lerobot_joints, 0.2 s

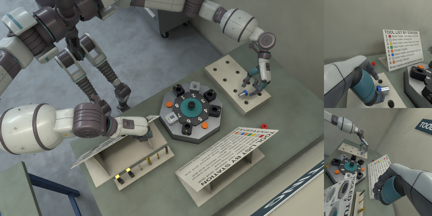R joints 136 55 -102 108 102 -54 1, 715 -158 351, 1 0 -100, 64 77 1, 0, tips 22 51 152, 34 63 154, 8 63 154. L joints 84 52 -53 54 117 -65 -26, 850 460 103, -16 -55 -82, -94 34 -5, 25, tips 22 -26 153, 22 -90 155, 9 -54 92. Torso joints 454. Base. Camera 1031 -276 1164, -37 28 -89, 71 70 -7
{"right_j1.pos": 136.2, "right_j2.pos": 55.2, "right_j3.pos": -101.9, "right_j4.pos": 107.7, "right_j5.pos": 101.6, "right_j6.pos": -53.8, "right_j7.pos": 1.3, "right_grip.pos": 0, "right_thumb_x.pos": 21.5, "right_thumb_y.pos": 51.4, "right_thumb_z.pos": 152.4, "right_index_x.pos": 33.7, "right_index_y.pos": 63.1, "right_index_z.pos": 154.2, "right_middle_x.pos": 8.4, "right_middle_y.pos": 63.1, "right_middle_z.pos": 153.9, "left_j1.pos": 83.6, "left_j2.pos": 52.2, "left_j3.pos": -53.3, "left_j4.pos": 53.6, "left_j5.pos": 117.1, "left_j6.pos": -64.9, "left_j7.pos": -25.9, "left_grip.pos": 21, "left_thumb_x.pos": 21.5, "left_thumb_y.pos": -26.2, "left_thumb_z.pos": 153.3, "left_index_x.pos": 21.8, "left_index_y.pos": -90.0, "left_index_z.pos": 155.1, "left_middle_x.pos": 8.6, "left_middle_y.pos": -54.3, "left_middle_z.pos": 92.4, "t1.pos": 453.7, "forward.pos": 0.0, "left.pos": 0.0, "turn_left.pos": 0.0}

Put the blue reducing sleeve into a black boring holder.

{"right_j1.pos": 136.2, "right_j2.pos": 55.2, "right_j3.pos": -101.9, "right_j4.pos": 107.7, "right_j5.pos": 101.6, "right_j6.pos": -53.8, "right_j7.pos": 1.2, "right_grip.pos": 0, "right_thumb_x.pos": 22.5, "right_thumb_y.pos": 58.4, "right_thumb_z.pos": 150.2, "right_index_x.pos": 32.8, "right_index_y.pos": 60.1, "right_index_z.pos": 153.0, "right_middle_x.pos": 8.1, "right_middle_y.pos": 60.1, "right_middle_z.pos": 152.5, "left_j1.pos": 82.2, "left_j2.pos": 51.5, "left_j3.pos": -52.7, "left_j4.pos": 52.5, "left_j5.pos": 117.1, "left_j6.pos": -64.1, "left_j7.pos": -27.1, "left_grip.pos": 22, "left_thumb_x.pos": 21.6, "left_thumb_y.pos": -26.0, "left_thumb_z.pos": 153.3, "left_index_x.pos": 21.6, "left_index_y.pos": -89.6, "left_index_z.pos": 155.0, "left_middle_x.pos": 8.6, "left_middle_y.pos": -54.4, "left_middle_z.pos": 92.6, "t1.pos": 453.7, "forward.pos": 0.1, "left.pos": 0.0, "turn_left.pos": 0.0}
